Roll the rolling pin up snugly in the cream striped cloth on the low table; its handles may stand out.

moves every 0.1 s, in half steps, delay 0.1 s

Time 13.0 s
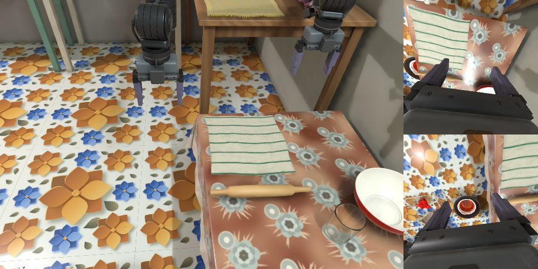C545 R481617398500600500600500509094e484563489 L590608430500600500600500509094e606568518

hold
B503501496
B512503485
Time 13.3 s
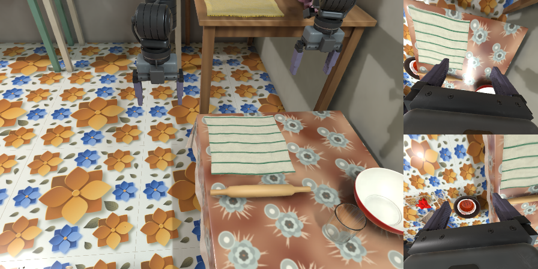C545 R481617398500600500600500509094e484563489 L590609430500600500600500509094e606568518

B524506471
B535508458
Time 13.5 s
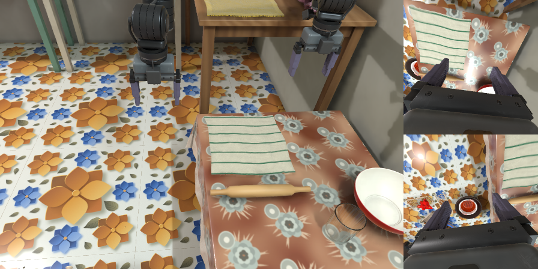C545 R478617398500600500600500506094e484563488 L588609426500600500600500506094e606568514

B545510447
B552511438
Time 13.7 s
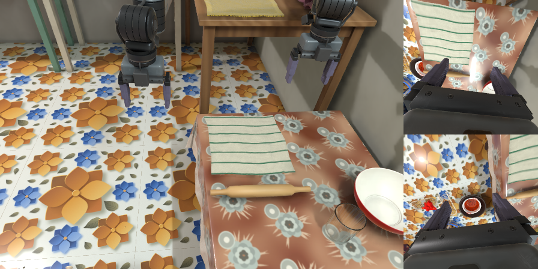C545 R471617394500600500600500498094e484563485 L582609414500600500600500498094e607568504

B556511432
B558511430
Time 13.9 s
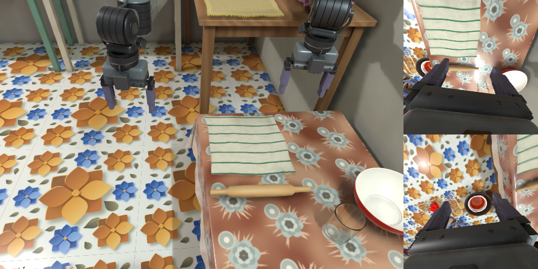C545 R460617390500600500599500488094e483563479 L574609399500600500599500488094e607568486

B558512430
B556511433
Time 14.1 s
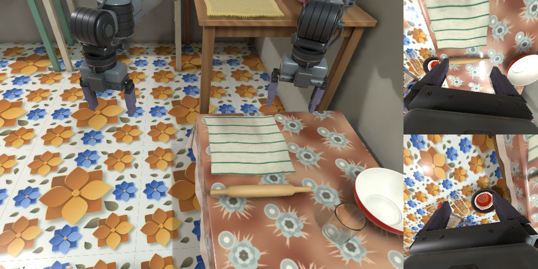C545 R448616388500600500597500477094e480563474 L562608384500600500597500477094e605568467

B550510439
B542509449
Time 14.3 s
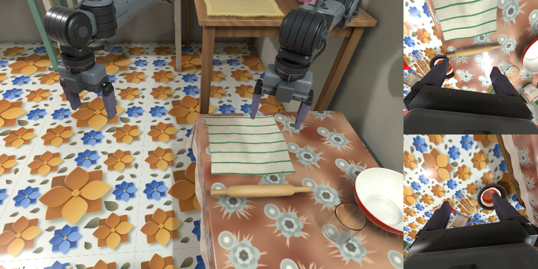C545 R437616386500600500595500467094e478563469 L550608371500600500595500467094e601568449

B533507461
B522505473
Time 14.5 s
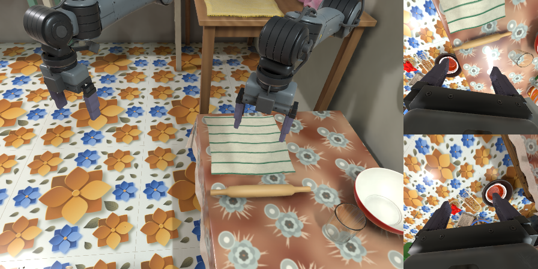C545 R428616386500600500592500460094e476563465 L539608362500600500592500460094e597568435

B510503487
hold
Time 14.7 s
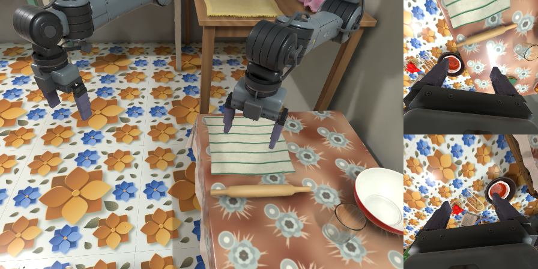C545 R424616386500600500590500457094e474563463 L535608358500600500590500457094e594568427

hold
hold
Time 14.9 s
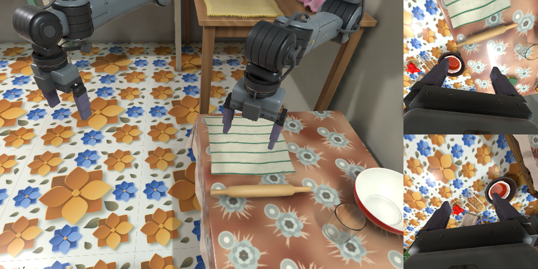C545 R425617387500600500590500457094e474563463 L535609359500600500590500457094e593568426

hold
hold
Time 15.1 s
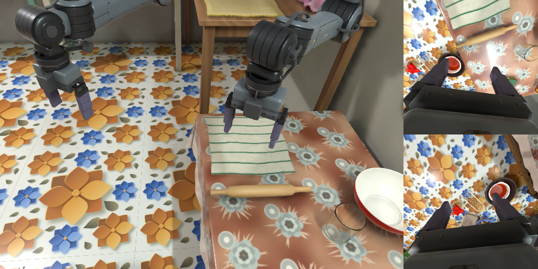C545 R425617387500600500590500457094e474563463 L535609360500600500590500457094e594568427

hold
hold
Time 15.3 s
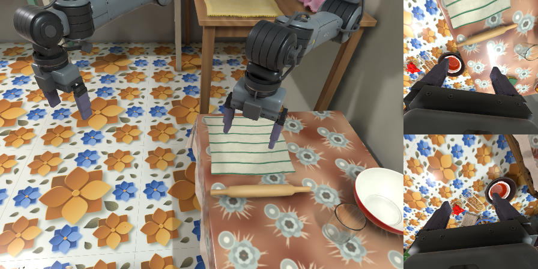C545 R425616387500600500590500457094e474563463 L535608359500600500590500457094e594568427

L506512503500508500476
L512526504500518500500
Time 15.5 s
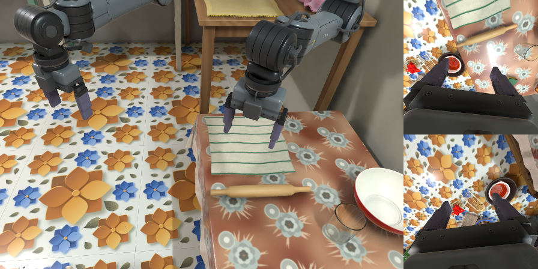C545 R425617387500600500590500457094e474563463 L535609359500600500590500456094e594568427

L519538505500526500500
L523548507500530500500
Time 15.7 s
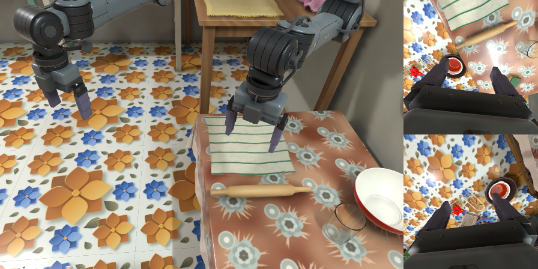C545 R425616387500600500590500457094e474563463 L537612360500600500586500449094e594568428

L525550508500532500500
L525550508500534500500
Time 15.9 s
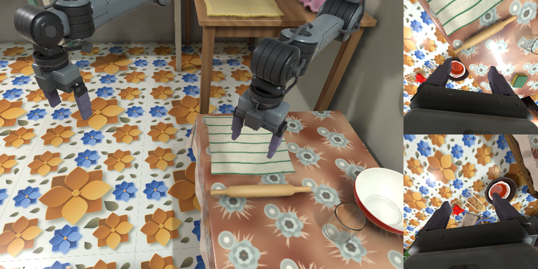C545 R425617387500600500590500457094e474563463 L540618360500600500579500439075e596569430

L525550508500534500500
L525550508500534500500
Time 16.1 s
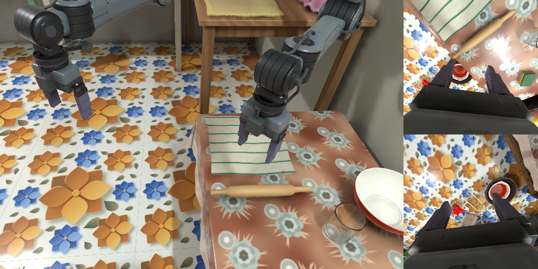C545 R425616387500600500590500457094e474563463 L542624361500600500570500429070e597569432

L525550506500532500500
L525550506500532500500
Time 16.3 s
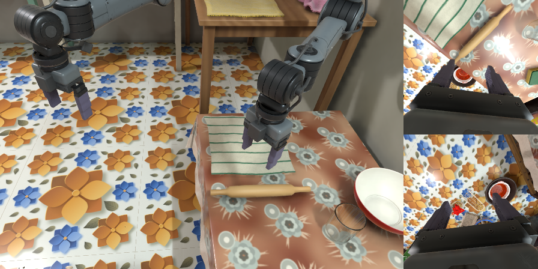C545 R425617387500600500590500457094e474563463 L545629362500600500560500420070e599569434

L525550508500534500500
L525550508500534500500
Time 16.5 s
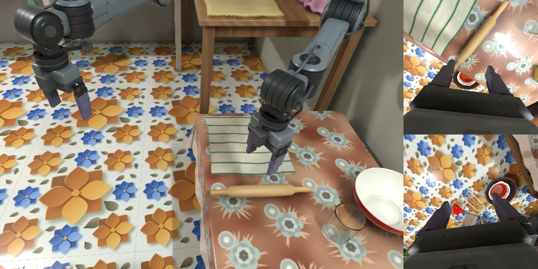C545 R425617387500600500590500457094e474563463 L548635363500600500550500413070e601569434

L525550506500534500500
L523550505500534500500
